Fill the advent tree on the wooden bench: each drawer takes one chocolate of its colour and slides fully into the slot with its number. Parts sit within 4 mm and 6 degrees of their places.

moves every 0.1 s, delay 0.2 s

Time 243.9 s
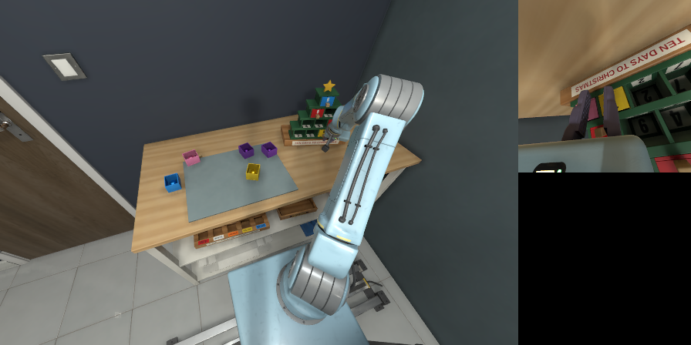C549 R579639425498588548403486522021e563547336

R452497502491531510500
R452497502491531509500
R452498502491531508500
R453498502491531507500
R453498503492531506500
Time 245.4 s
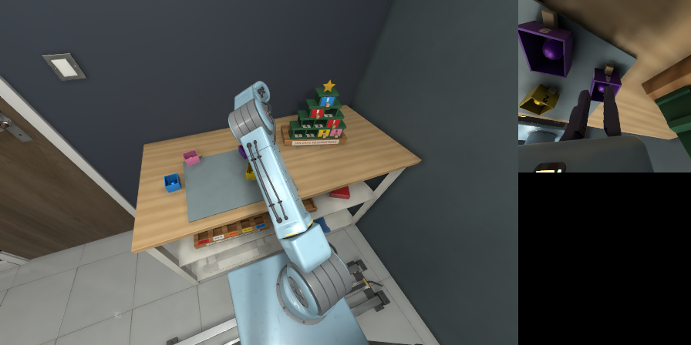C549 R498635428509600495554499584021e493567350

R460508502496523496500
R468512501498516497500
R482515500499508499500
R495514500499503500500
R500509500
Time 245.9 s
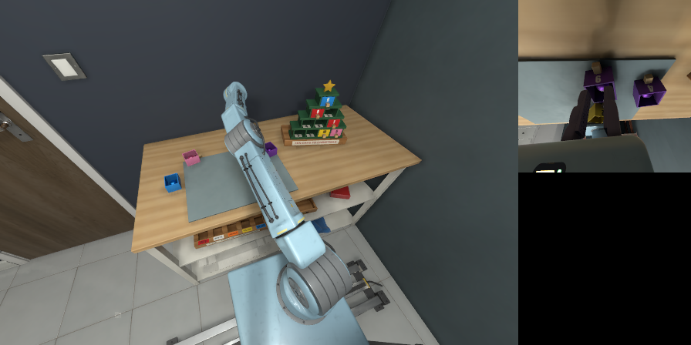C549 R477639429511598483585499553021e487587357

hold
R500500500
hold
hold
hold
R501507500
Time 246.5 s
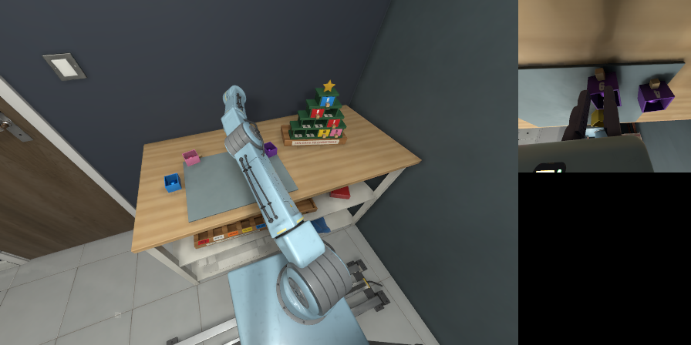C549 R476642429511598482585500552021e486590358

R502514500500500501500
R502520499
R502523499
R501521498
R501515498
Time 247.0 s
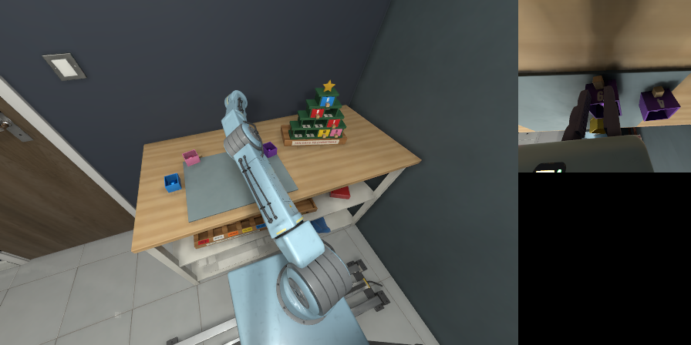C549 R477648429510598482585501552021e485591358

R499508498
R498504499
hold
hold
R500500500500500500479
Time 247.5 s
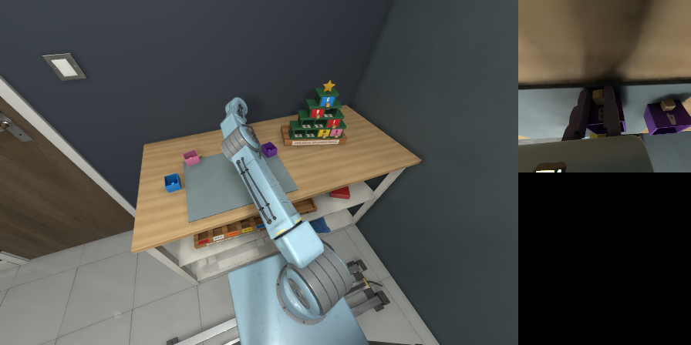C549 R477654428510598482585501552021e483592357

hold
hold
hold
hold
hold
R500495500
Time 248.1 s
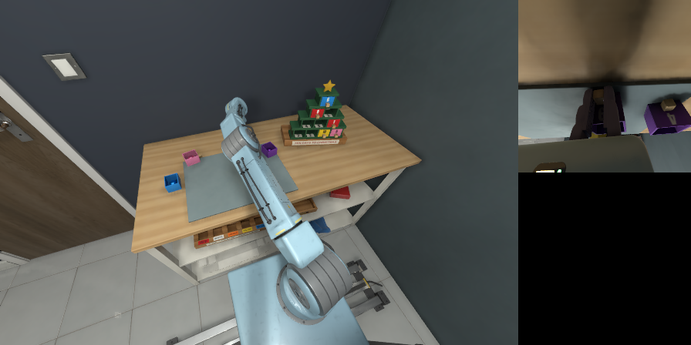C549 R477654428510598482585501552014e483592357

R500489500
R500480500500500501500
R501474500500499502500
R504474499500497502500
R507479498499494502500
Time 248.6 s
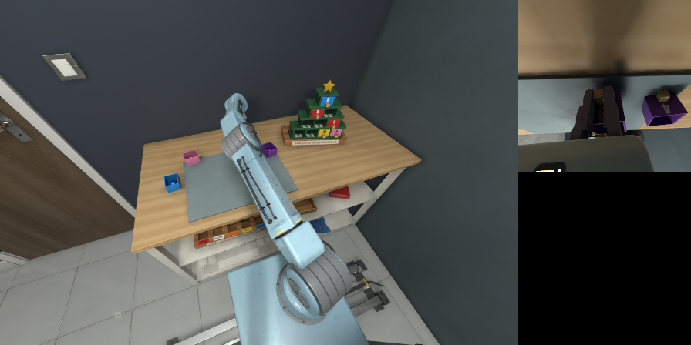C549 R477648428509598483585502552014e484590357

R511486497498493502500
R513492497498492502500
R514496497498491501500
R513497497499491500500
R511497497500491499500
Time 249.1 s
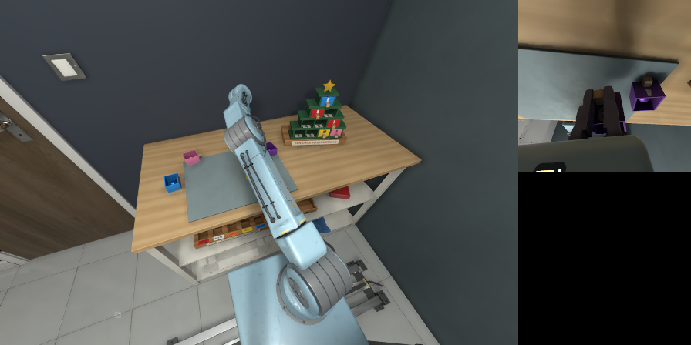C549 R481640427507598482579505561014e487583356

R510497497500491499500
R510497498500492500500
R510498498500492500500
R510498498500492500500
R509498497500492500500
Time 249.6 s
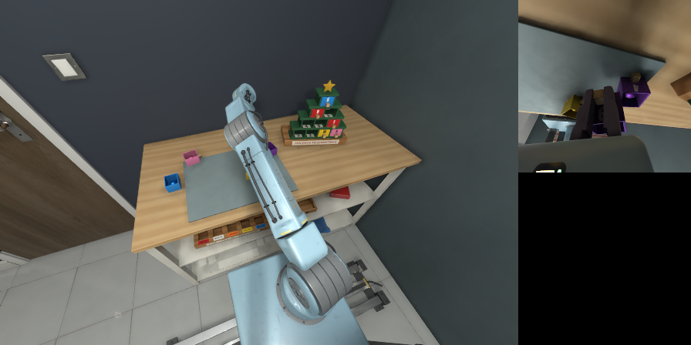C549 R488638425511598483567506574014e488578354

R510498498500492500500
R510498497500492500500
R511498498500492500500
R510498498500492500500
R510498498499491500500
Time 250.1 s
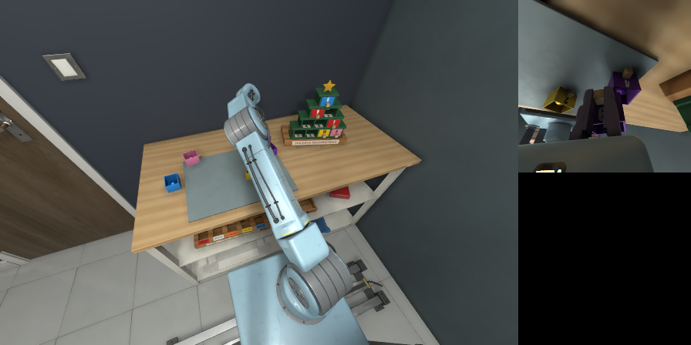C549 R493637424513598485555505584014e489573352

R510497497500491500500
R510498497500492500500
R509499498500492500500
R510499498500492500500
R510498497500492500500
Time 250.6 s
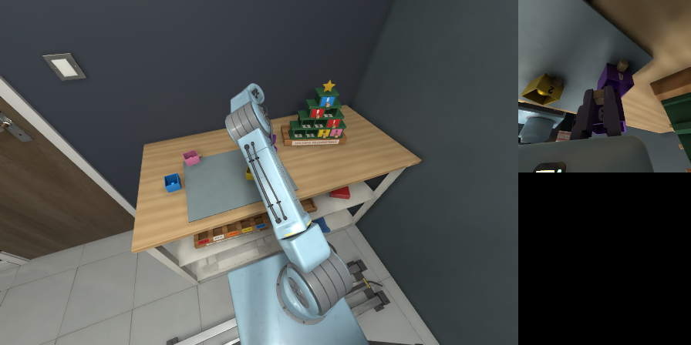C549 R498636423515598487542506591014e491569350

R510498497500492500500
R510498498500492500500
R511498498500491500500
R510499497500491500500
R510498497500492500500
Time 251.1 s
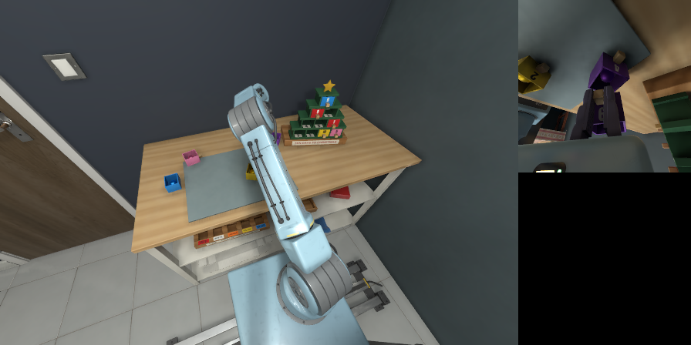C549 R504635422517598490526505596014e493565348

R511498498500492500500
R511499498500492500500
R510499497500491500500
R510498497500491500500
R511498498500491500500
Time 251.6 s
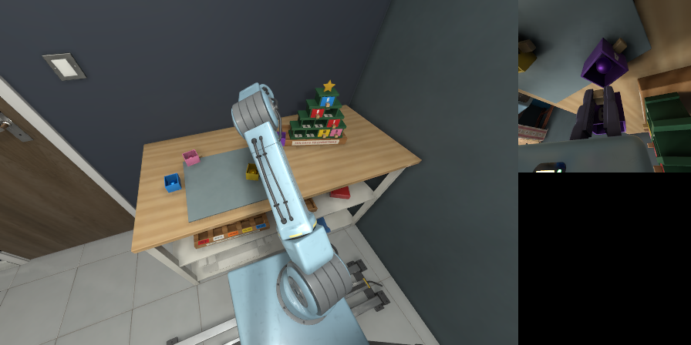C549 R510635420518598493510505599014e496561347

R511499498500491500500
R511498497500491500500
R511499497499492500500
R511498498500492500500
R511498498500491500500
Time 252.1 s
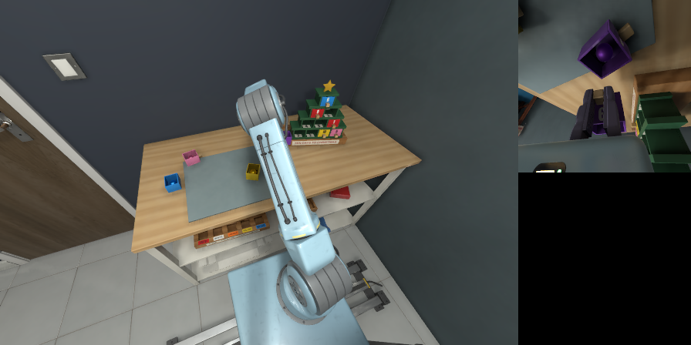C549 R516634419519598496493505600014e499557345

R511498497500491500500
R511499497500491500500
R511499497500491500500
R512498498500490500500
R512499498500490500500
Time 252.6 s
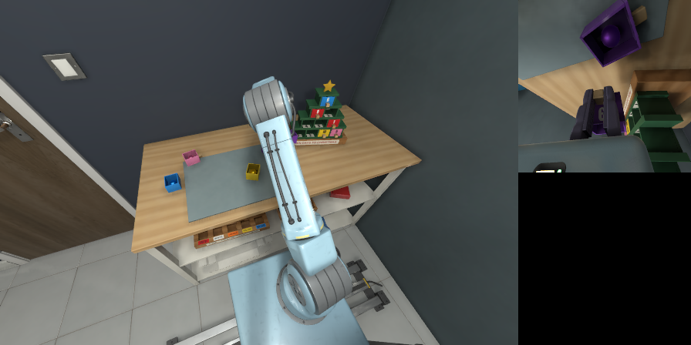C549 R522633417519598499476505597014e503553343

R511498497500491500500
R512498497500491500500
R512499497500490500500
R513499497500490500500
R512498497500490500500
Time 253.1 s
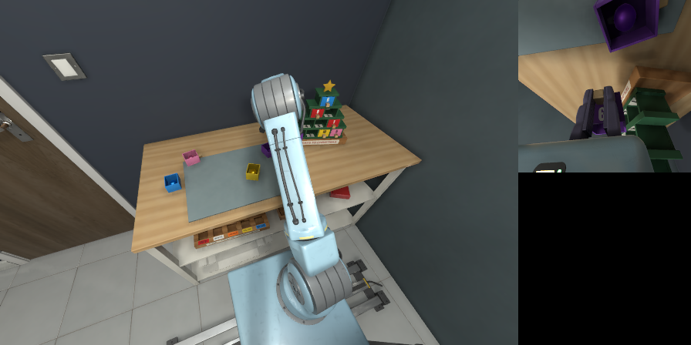C549 R528633416519598503459505591014e508549342

R512498497499490500500
R513498497500490500500
R513498497500490500500
R513499497500490500500
R513499498500489500500
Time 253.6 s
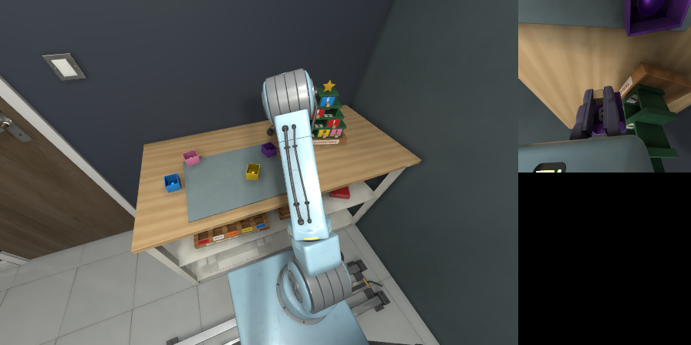C549 R535632414518598506443505582014e513546340

R513498497500489500500
R514498497500489500500
R514499497500489500500
R514498497500489499500
R514498497500489499500
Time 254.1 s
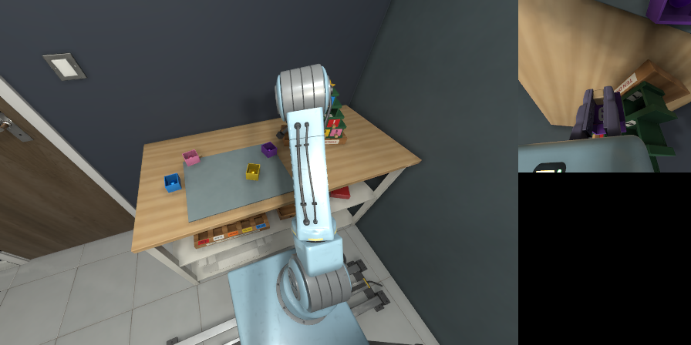C549 R542631413516598510427505568014e519543338

R514498497500489500500
R514499497500488500500
R514498497500488500500
R515498497500488500500
R515498497501488500500
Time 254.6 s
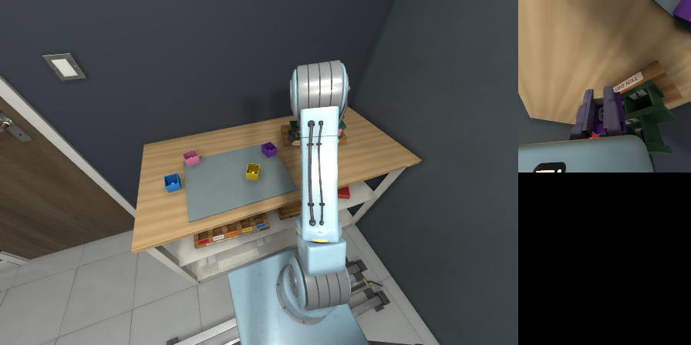C549 R549631411515598513415506553014e526541336

R515498498501489500500
R515498498500489500500
R515498497500488500500
R515498497501488499500
R515498498501488499500
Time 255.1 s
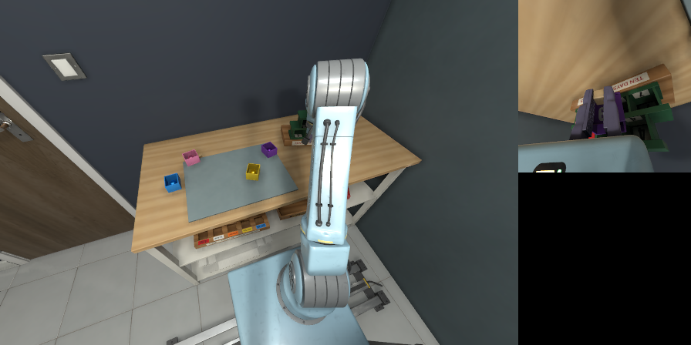C549 R557630410512598516406506533014e534539334

R515499498500488500500
R516498499501488501500
R518498499501488502500
R519498502500489503500
R519498507500490503500
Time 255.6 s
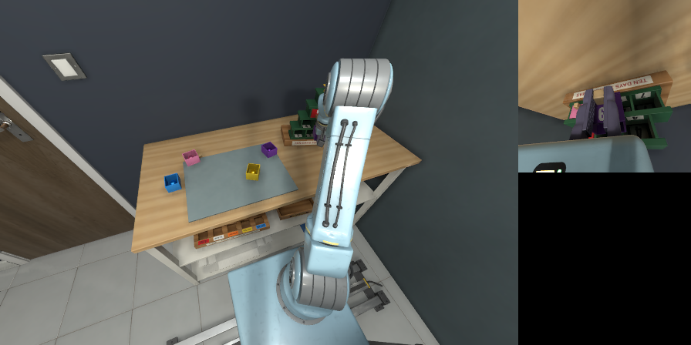C549 R566629409508598520401506511014e542538332

R512499514500493503500
R503500518500496502500
R499500515
R499500508
R500500503
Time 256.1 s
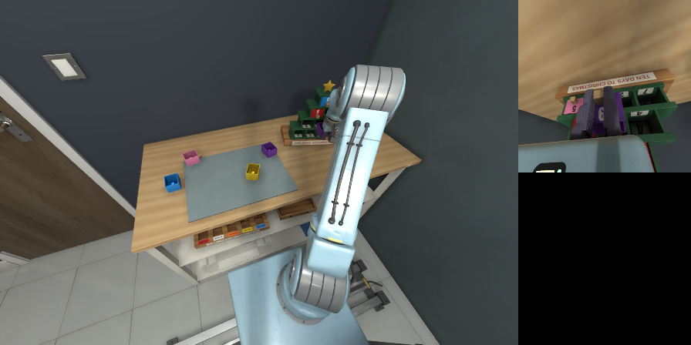C549 R573628415500598520400501495014e551541334

hold
hold
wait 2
R500500501
hold
R499500501
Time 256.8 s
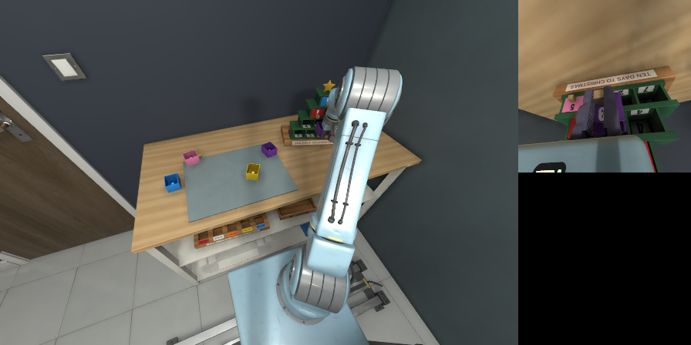C549 R573628416500598520400501495014e551543336

hold
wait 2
R500500501
R499500504
R498500506501501501500
R499499506
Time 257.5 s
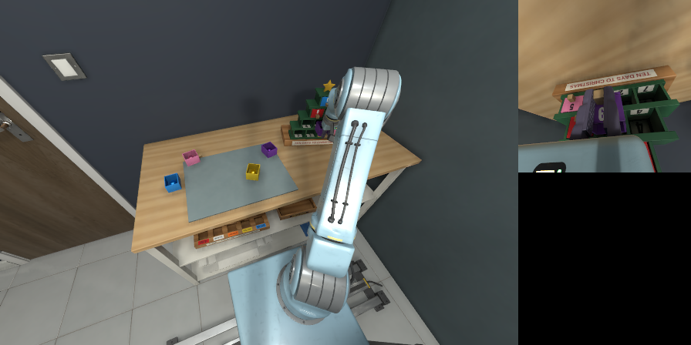C549 R572628417500598520400501495014e551543336

R500499506
R500500506
R499501505
R500500503
hold
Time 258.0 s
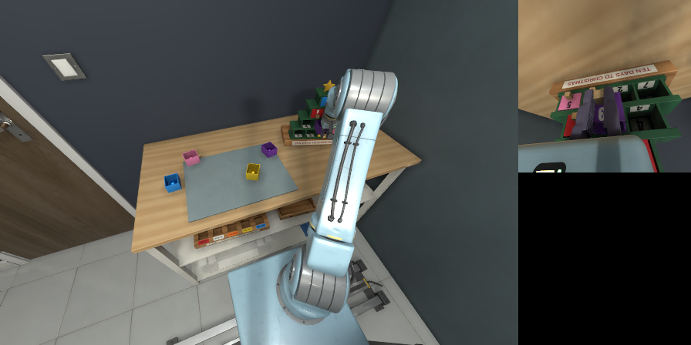C549 R572628420499598521400500496014e551545338

hold
hold
R499500504
R499500507
R499500510
R500499511
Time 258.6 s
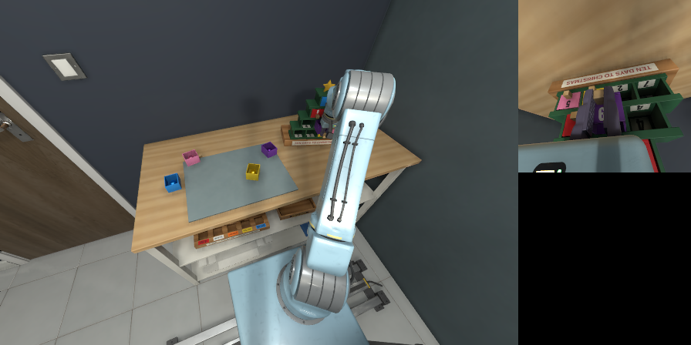C549 R572628421499598521400500496014e551546339

R500500510
R500500508
R500500505
R500500502500500500510
R500500500500500500507
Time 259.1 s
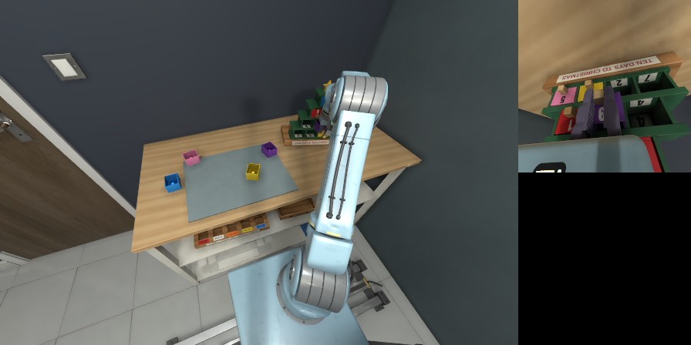C549 R572628427499598521400500496014e551549343

hold
hold
R500500500501500500500
R498499500507500501500
R497499500513500501500
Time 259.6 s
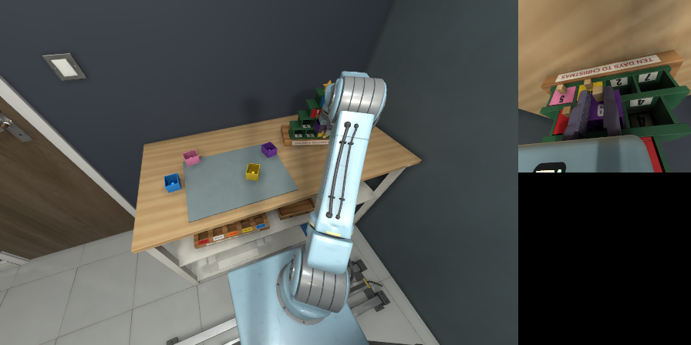C549 R571628427499598521400500496021e551549343

R498499500516500501500
R498499500516499501500
R500497500517499501500
R500496500515500501500
R500498501510500501500
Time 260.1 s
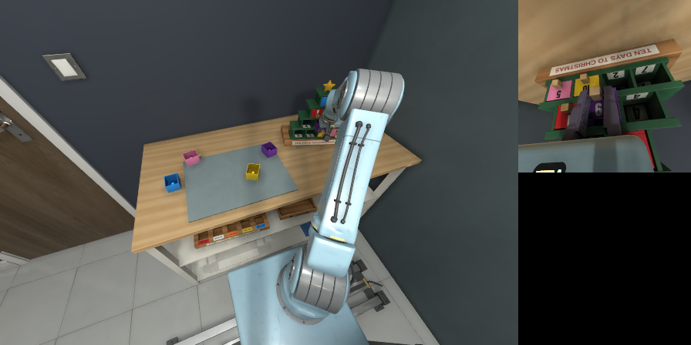C549 R570628427498591542400500495021e554544336

hold
R500500500
hold
hold
R500499502
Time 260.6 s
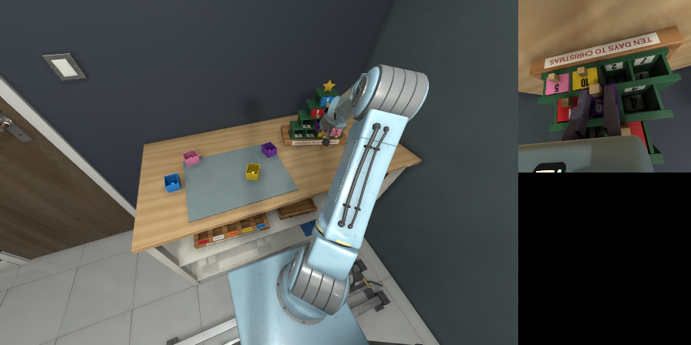C549 R570627427497583555400499495021e558541332

R500498505
R500498506
R500499506
R500499505
R500500506
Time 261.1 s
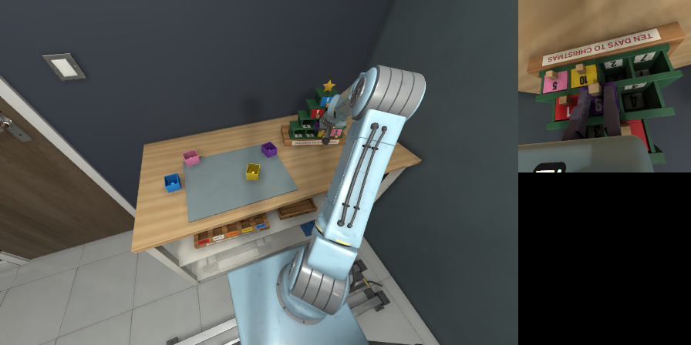C549 R570626429497583555400499495021e558542332

R500500506
R500500506
R500500505
R499500505
R499500506
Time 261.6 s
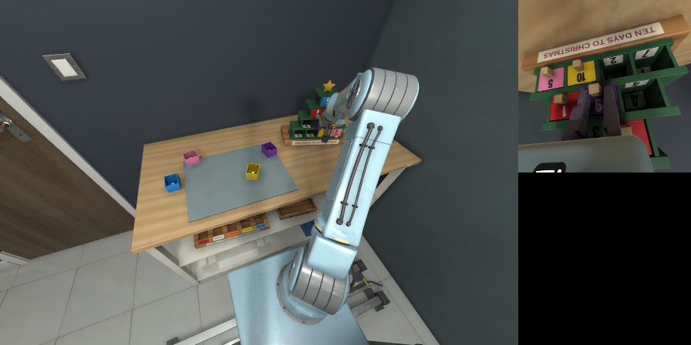C549 R571626432497584555400499495021e557543335

R499500506
R500501506
R500501506
R500500505
R500499503
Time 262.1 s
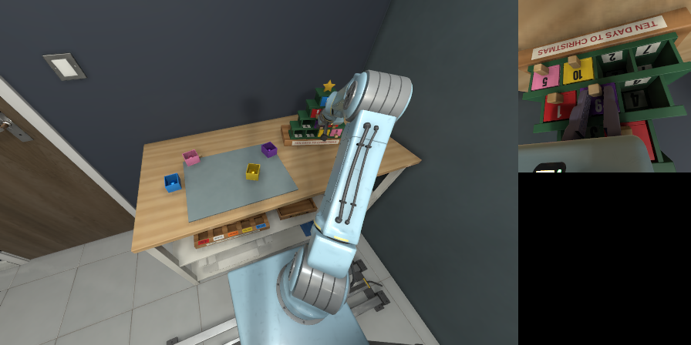C549 R570626435496584555400499495021e557545337

hold
hold
R501499496
R501498490
R500498481499501500500
R498498477498504502500
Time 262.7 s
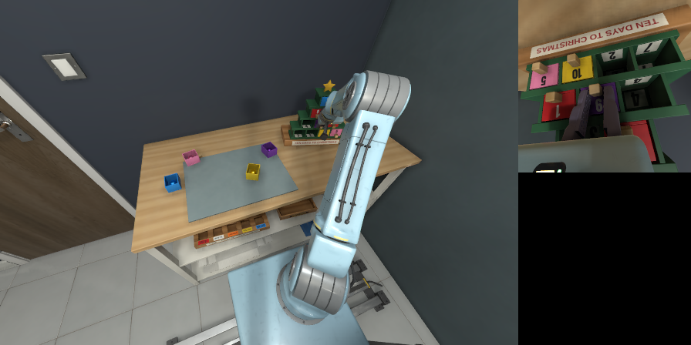C549 R570626435497584555400499495021e557546337

R489500483496510505500
R479503492493517508500
R471506498490524511500
R470506500489530512500
R470506501488534512500
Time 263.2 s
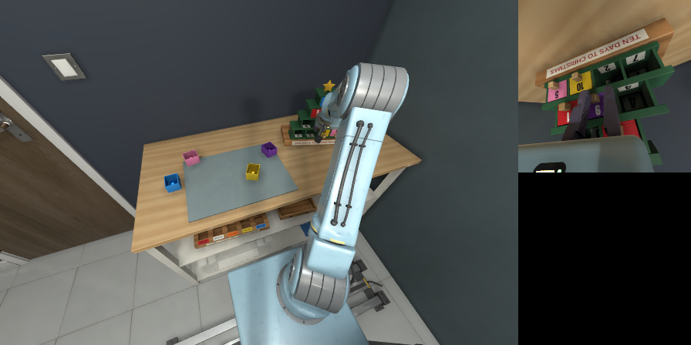C549 R564626427499587549401490514021e551541333

R469505502488535511500
R469505502489536509500
R470506502489535507500
R470506502490536506500
R471506502490536504500
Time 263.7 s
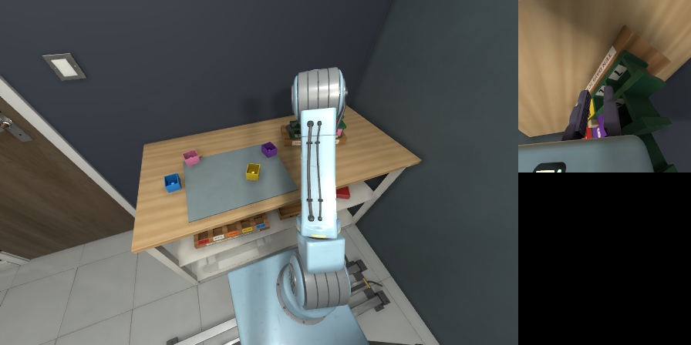C549 R548629428504596528433482572021e528545341

R470506502490537503500
R470506503491537501500
R470507503492538499500
R470507502493537498500
R470507502493537496500
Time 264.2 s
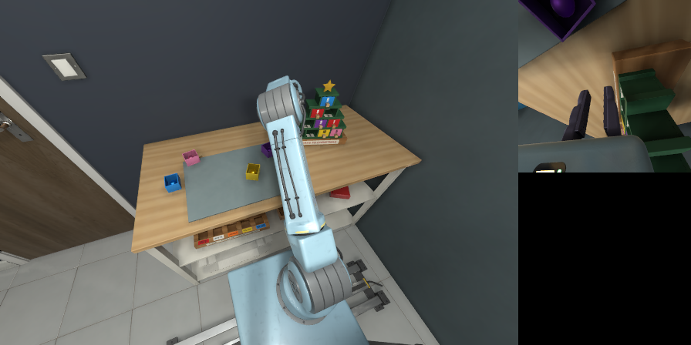C549 R531632429510599505496495600021e511557350

R470506502493537495500
R470507503493536493500
R471508502494536492500
R472510502495532491500
R474511502496527492500
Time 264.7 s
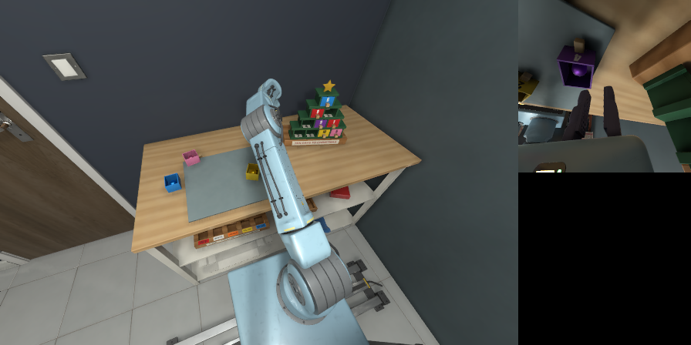C549 R517635430515598485556504583021e500575358

R482513501497518495500
R492513500499509497500
R498509500
R499504500
hold
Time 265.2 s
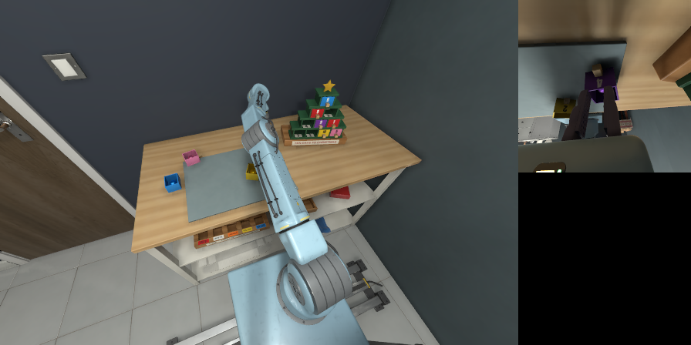C549 R506641431518594472585500553021e499591364

hold
hold
R501506499499500501500
R501513498
R502520498
R501522498
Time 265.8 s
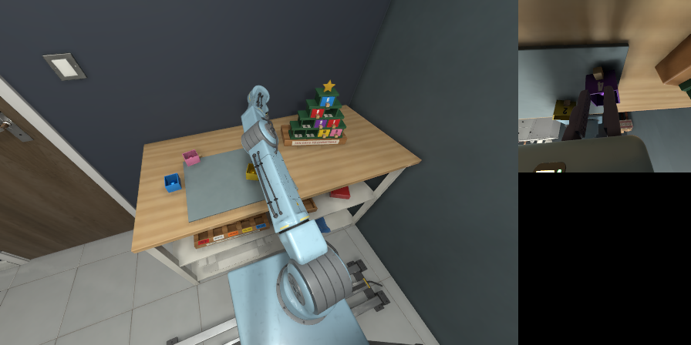C549 R506644431517594471585501553021e498592364

R502520498
R501515499
R499508499
R498504499
hold
